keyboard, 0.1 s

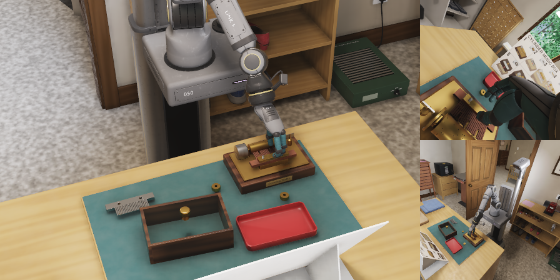R 120 1117 1283, -1 100 0, 34 0 -94, 30, tips 13 18 104, 20 61 106, 5 61 105. Base. Camera 1221, -2 65 76, 100 3 0

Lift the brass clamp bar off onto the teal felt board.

> f6 w1
